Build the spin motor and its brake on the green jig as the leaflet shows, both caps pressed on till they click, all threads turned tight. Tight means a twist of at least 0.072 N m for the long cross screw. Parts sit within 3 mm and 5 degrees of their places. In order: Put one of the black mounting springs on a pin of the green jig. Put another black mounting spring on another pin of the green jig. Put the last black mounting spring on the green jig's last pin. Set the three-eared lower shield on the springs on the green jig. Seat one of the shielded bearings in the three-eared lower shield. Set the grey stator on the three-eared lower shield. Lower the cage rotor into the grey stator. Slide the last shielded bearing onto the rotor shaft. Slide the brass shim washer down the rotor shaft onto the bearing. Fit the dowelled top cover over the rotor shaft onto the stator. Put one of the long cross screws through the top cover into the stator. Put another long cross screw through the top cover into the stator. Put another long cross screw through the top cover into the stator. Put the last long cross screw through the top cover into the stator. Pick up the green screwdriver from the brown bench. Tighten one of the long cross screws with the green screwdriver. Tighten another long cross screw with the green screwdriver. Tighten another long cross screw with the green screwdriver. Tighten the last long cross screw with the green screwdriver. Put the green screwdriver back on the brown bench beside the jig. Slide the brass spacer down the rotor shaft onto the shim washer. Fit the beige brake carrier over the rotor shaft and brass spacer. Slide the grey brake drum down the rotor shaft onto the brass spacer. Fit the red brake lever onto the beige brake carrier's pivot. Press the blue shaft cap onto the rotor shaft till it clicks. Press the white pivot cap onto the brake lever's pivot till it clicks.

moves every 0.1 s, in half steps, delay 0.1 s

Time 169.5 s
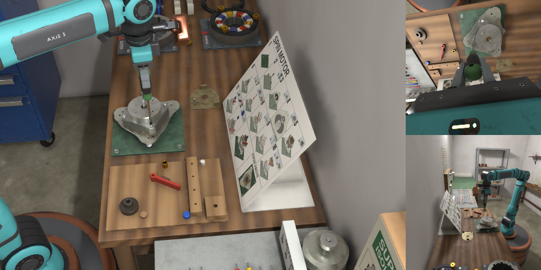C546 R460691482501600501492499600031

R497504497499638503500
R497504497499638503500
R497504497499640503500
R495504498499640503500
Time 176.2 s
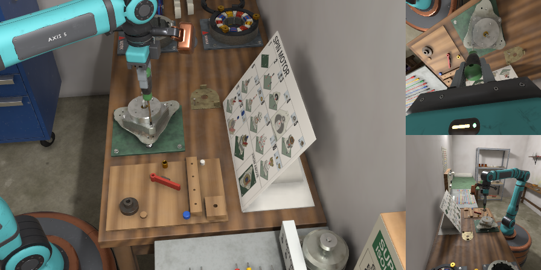C546 R461691482500600501525500597031

R497500499500636500500
R497500499500636500500
R497500499500636500500
R497500499500636500500
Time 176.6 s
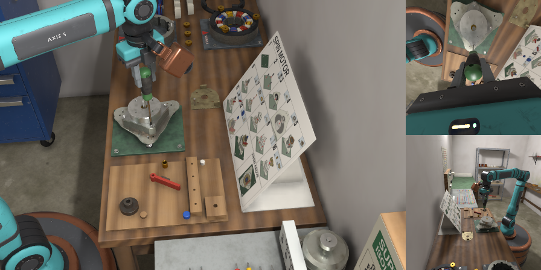C546 R460691482500600500587500549031

R496500500500636500500
R496500500500636500500
R496500500500636500500
R497500499500628500500
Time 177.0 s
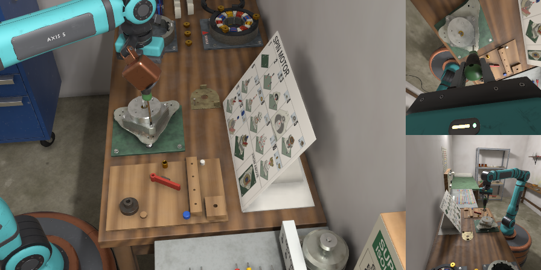C546 R460691482500600500596500471031

R497500499500590500500
R497500499500548500500
hold
hold
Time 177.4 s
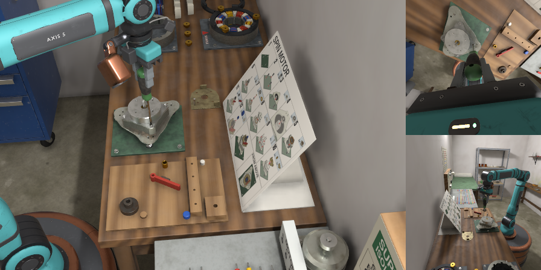C546 R460691482500600500570500429031

hold
hold
R499490498500484500500
R499482498500464500500
R499482498500426500500
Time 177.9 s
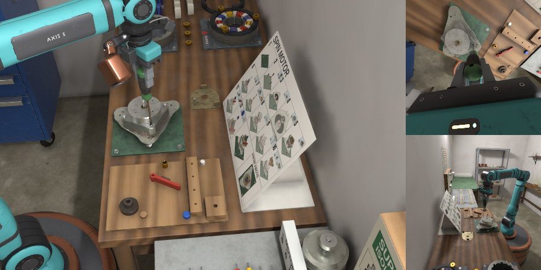C546 R460690482500600500572500431031

R499488498500396500500
R499494498500374500500
R501498497499368498500
R502498499501366497500
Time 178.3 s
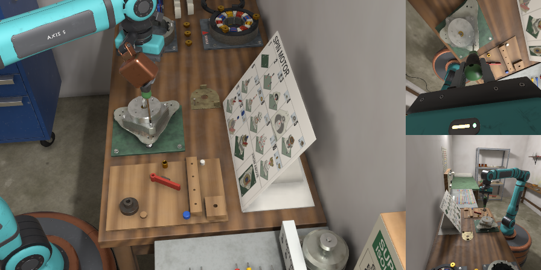C546 R460689482499600500599501485031

R500498500502364499500
R500498500500364500500
R500498500500364500500
R500498500500364500500
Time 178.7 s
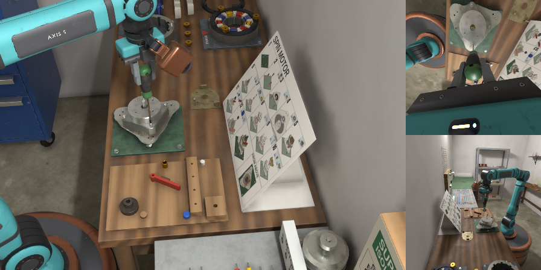C546 R460689482500600500580501561031

R498498501502364499500
R498498501502364499500
R498498501502364499500
R498498501500364500500
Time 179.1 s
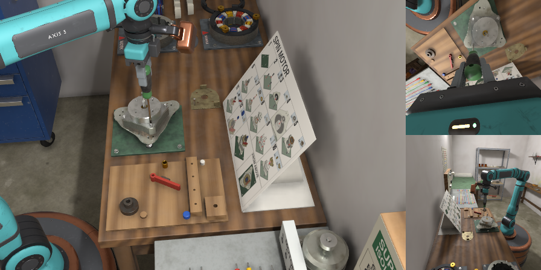C546 R460689482500600500511500599031

R498498501500364500500
R498498501500364500500
R496498502500364500500
R496498502501364502500
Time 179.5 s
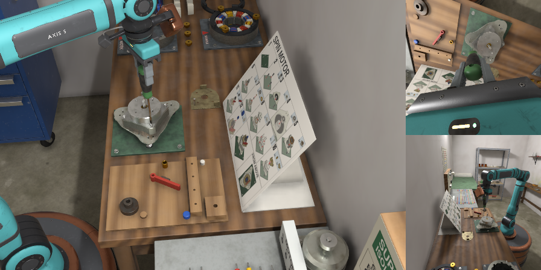C546 R460689483501600500436501577031

R496498500501364502500
R497498499501364502500
R497498497500364500500
R497498497500364500500
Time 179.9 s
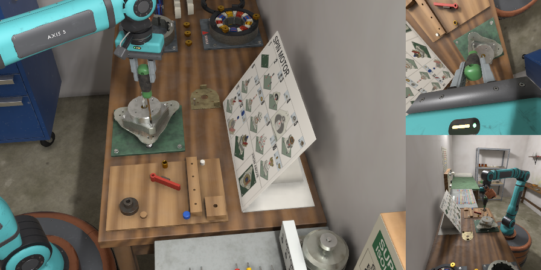C546 R460689483500600500400500507031

R495498498500364500500
R496498500498364501500
R497498499498372501500
R497498499498408501500
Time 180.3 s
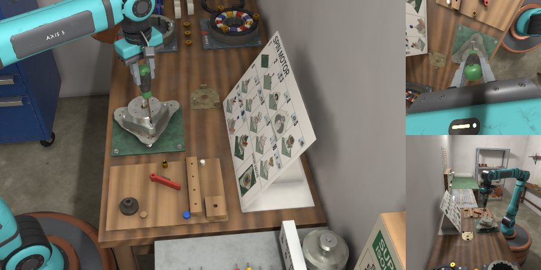C546 R460689483500600500426501432031

hold
R497498499500484500500
hold
hold
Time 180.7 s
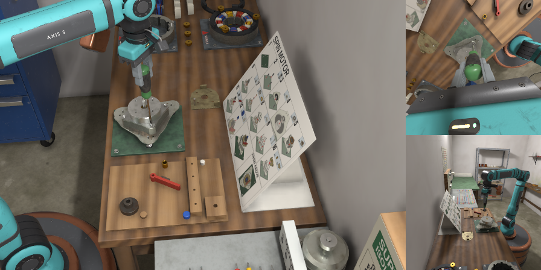C546 R460689483500600500450500413031

hold
R499504498500516500500
R499508498500536500500
R499508498500572500500
R500504500500602500500
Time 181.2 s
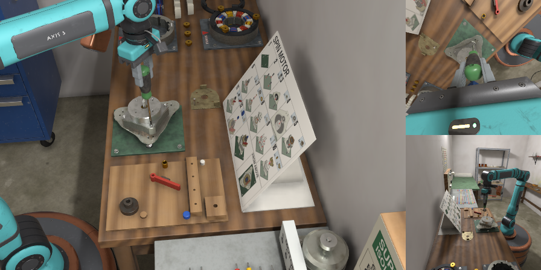C546 R460690483500600500443500418031

R500500500500624500500
R500500500500632500500
R499500498500636500500
R499500498500636500500
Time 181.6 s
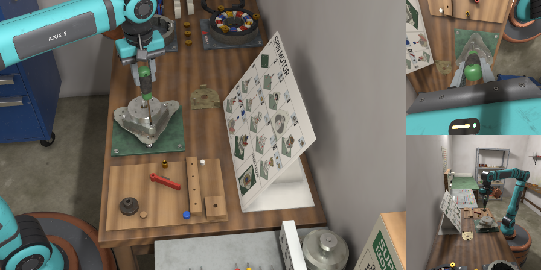C546 R460691483500600500405500470031

R501500497500636500500
R501500497500636500500
R499500498500636500500
R499500498499636498500
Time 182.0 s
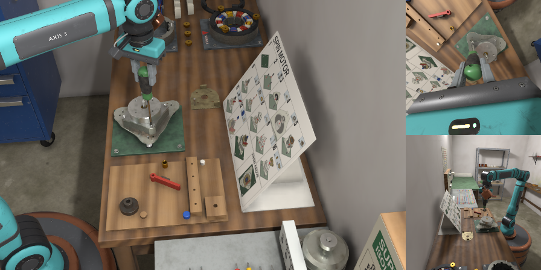C546 R460691483500600500412499548031

R498500496499636498500
R498500496500636500500
R498500496500636500500
R498500496500636500500
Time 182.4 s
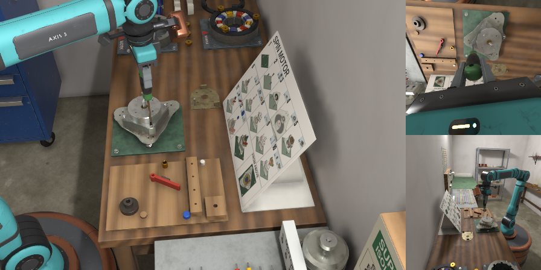C546 R461691483500600500475500597031

R497500497500636500500
R497500497500636500500
R497500499498636501500
R497500499498636501500
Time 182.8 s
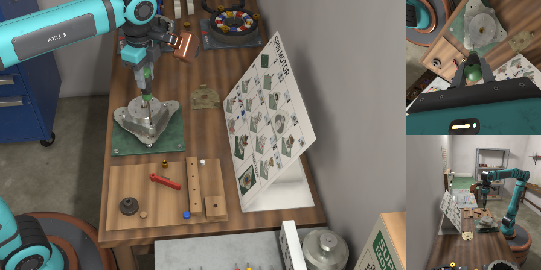C546 R460691482500600501552499585031

R497500499498636501500
R497500497500636500500
R495500498500636500500
R496500500500636500500
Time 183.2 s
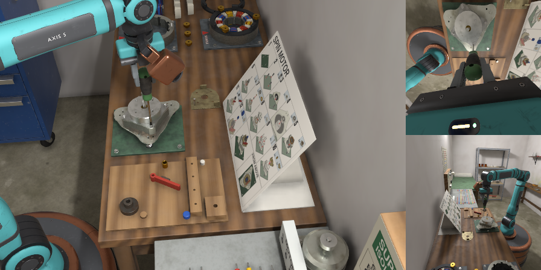C546 R460691482500600500598500521031

R496500500500636500500
R497500499500628500500
R497500499500592500500
hold
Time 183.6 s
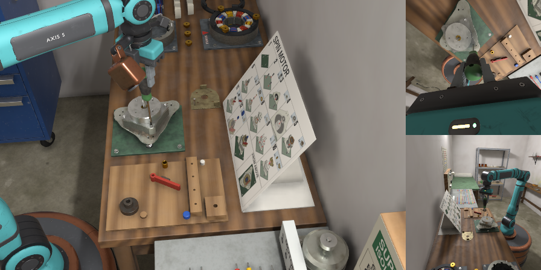C546 R460691482500600500583500444031

hold
hold
hold
hold
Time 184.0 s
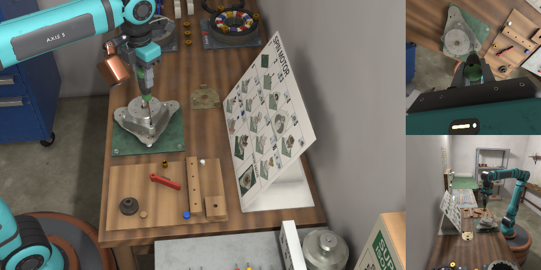C546 R460691482500600500569500428031

R499490498500484500500
R499482498500464500500
R499482498500428500500
R499488498500396500500
R500494500499374498500
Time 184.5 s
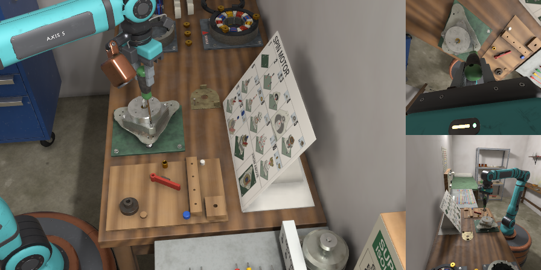C546 R460689482500600500582500442031

R502496499499368498500
R500498500499366498500
R500498500500364500500
R500498500500364500500
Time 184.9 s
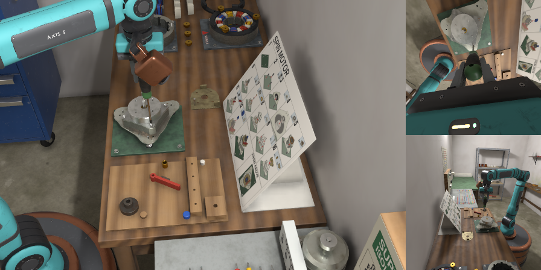C546 R460689482500600500599500514031

R500498500502364499500
R500498500502364499500
R500498500502364499500
R498498501500364500500
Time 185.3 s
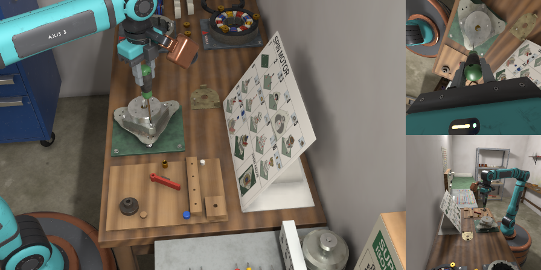C546 R460689482500600500558500581031

R498498501500364500500
R498498501500364500500
R498498501500364500500
R496498502500364500500
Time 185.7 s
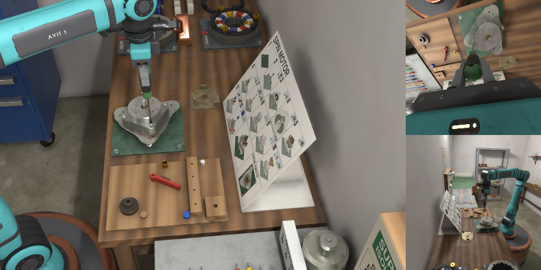C546 R460689483500600499481501598031

R496498500500364500500
R496498500501364502500
R497498499501364502500
R497498499501364502500
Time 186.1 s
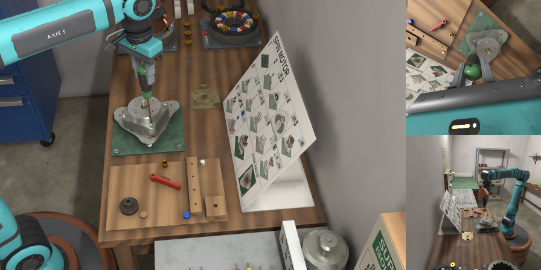C546 R460689483501600499416501554031

R497498499500364500500
R495498498500364500500
R495498498500364500500
R497498497498364501500
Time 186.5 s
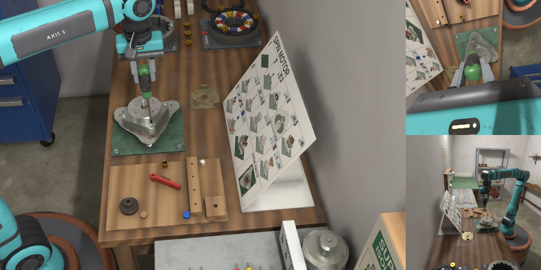C546 R460689483501600500403501476031

R497498497498372501500
R499498498498408501500
R497498499
hold
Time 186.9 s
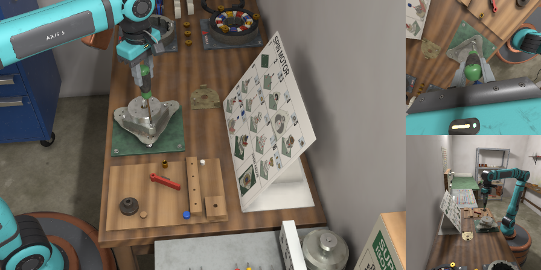C546 R460689483500600500444500417031

hold
hold
hold
R499504498500514500500
R498510501500534500500
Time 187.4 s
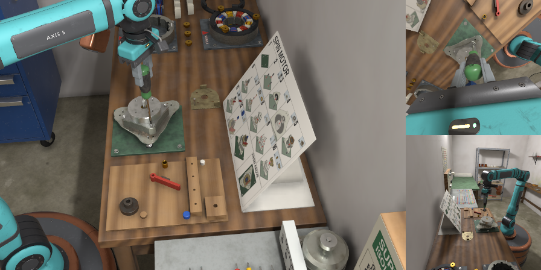C546 R460689483500600500450500414031

R498510501500572500500
R499504503502604499500
R500500500500626500500
R500500500500632500500
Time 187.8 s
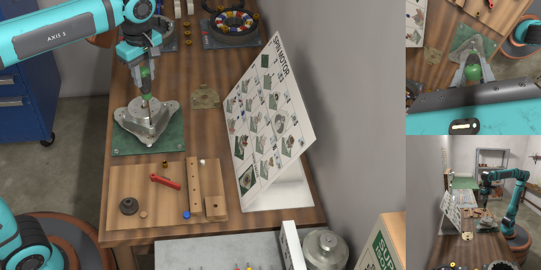C546 R460691483500600500423500436031

R502500499502634499500
R499500498502636499500
R499500498502636499500
R499500498500636500500
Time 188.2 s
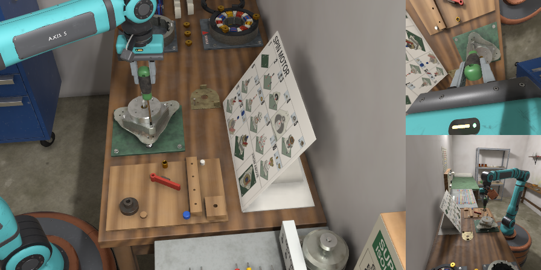C546 R460691483500600500400500510031

R499500498500636500500
R499500498500636500500
R499500498500636500500
R499500498500636500500
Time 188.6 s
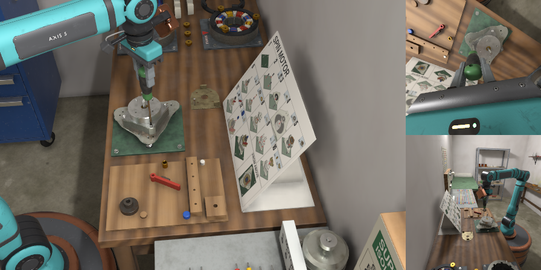C546 R460691483500600500439500579031

R499500498500636500500
R498500496500636500500
R497500497500636500500
R497500497500636500500
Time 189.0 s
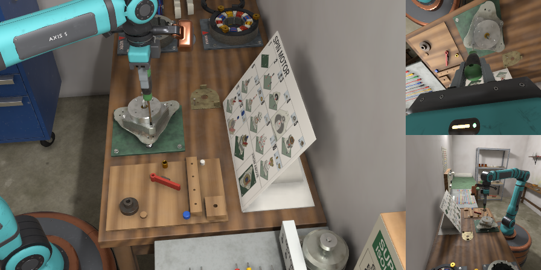C546 R461691483500600500515500599031

R497500499500636500500
R497500499500636500500
R497500499500636500500
R496500500500636500500
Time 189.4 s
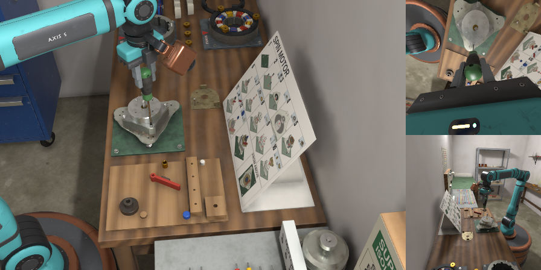C546 R460691482500600500582500558031

R496500500500636500500
R496500500500636500500
R496500500500636500500
R496500500500628500500
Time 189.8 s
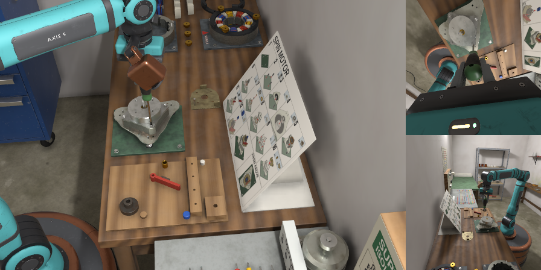C546 R460691482500600500598500481031

R497500499500592500500
hold
hold
hold
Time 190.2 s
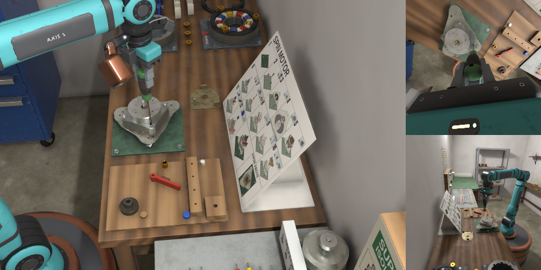C546 R460691482500600500571500429031

hold
hold
R497490499500484500500
R497482499500464500500
R499482498500428500500
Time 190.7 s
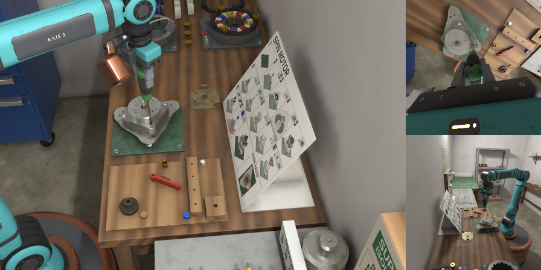C546 R460691482500600500571500429031

R499488498500396500500
R501494497500374500500
R502498499501366497500
R502498499501364497500
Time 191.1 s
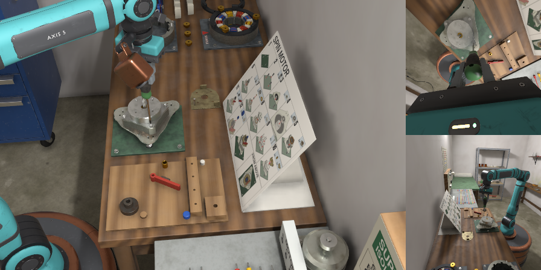C546 R460689482499600500597501475031

R500498500501364497500
R500498500500364500500
R500498500500364500500
R500498500500364500500
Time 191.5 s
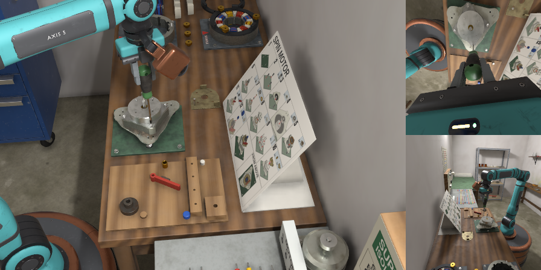C546 R460689482500600500585500552031

R498498501502364499500
R498498501502364499500
R498498501500364500500
R498498501500364500500
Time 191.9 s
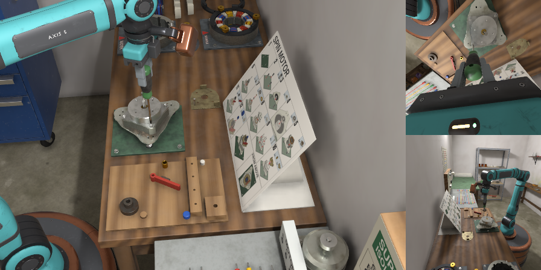C546 R460689483500600500521500598031

R498498501500364500500
R496498502500364500500
R496498502500364500500
R496498502501364502500
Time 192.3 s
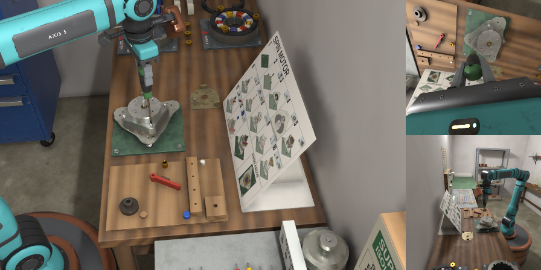C546 R460689483500600499444501583031

R497498499501364502500
R497498499501364502500
R495498498500364500500
R495498498500364500500
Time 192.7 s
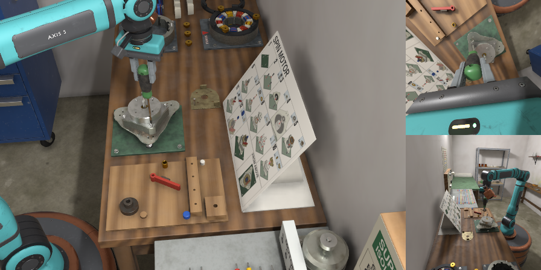C546 R460690483500600500401500516031

R495498498500364500500
R497498497498364501500
R497498499498372501500
R497498499498410501500
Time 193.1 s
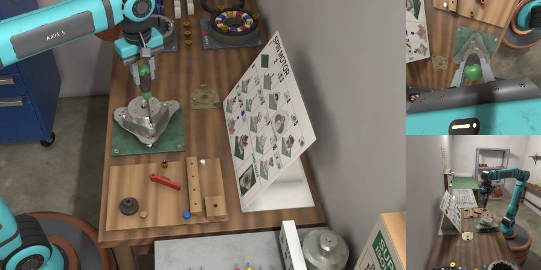C546 R460690483501600500420501440031

R497498499500452500500
R499498498500484500500
hold
hold
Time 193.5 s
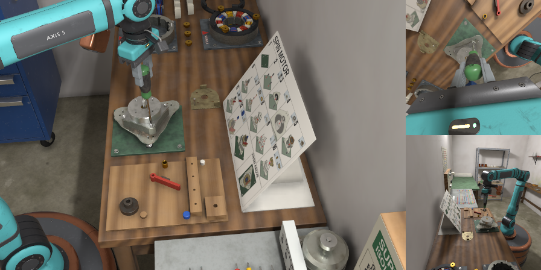C546 R459690483500600500450500413031

hold
R497504499500516500500
R497510499500536500500
R497508499500572500500
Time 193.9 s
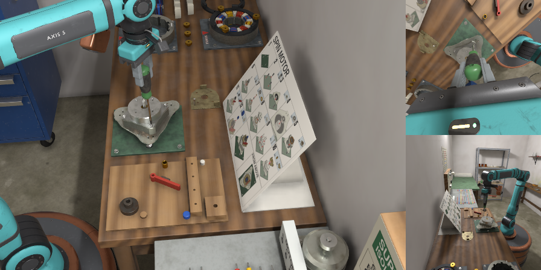C546 R460690483500600500449500414031

R499504498500604500500
R500500500500624500500
R500500500500632500500
R500500500500634500500
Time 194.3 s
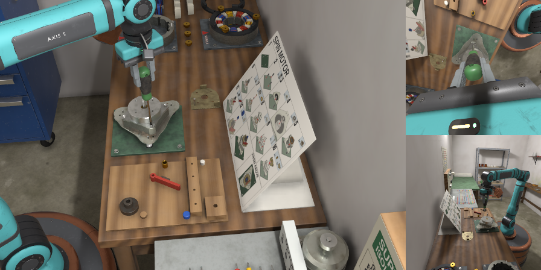C546 R460691483500600500412500452031

R499500498500636500500
R499500498502636499500
R501500497500636500500
R501500497500636500500
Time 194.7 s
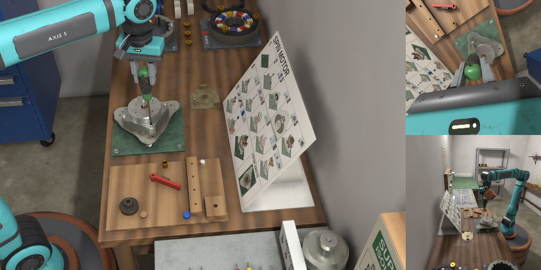C546 R460691483500600500404500530031

R499500498500636500500
R498500496500636500500
R498500496500636500500
R498500496500636500500
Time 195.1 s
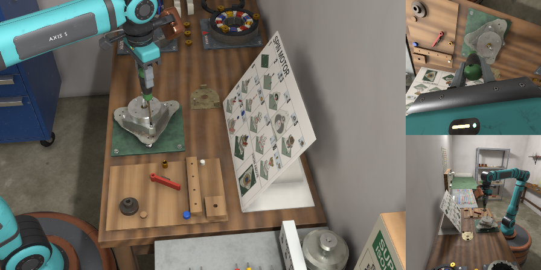C546 R460691483500600500455500590031

R497500497500636500500
R497500497500636500500
R497500497500636500500
R497500497500636500500
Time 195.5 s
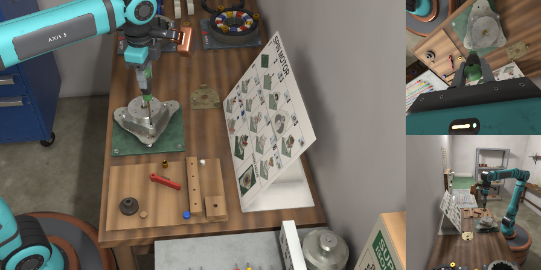C546 R460691482500600500534500594031

R497500499500636500500
R496500500500636500500
R496500500500636500500
R496500500500636500500
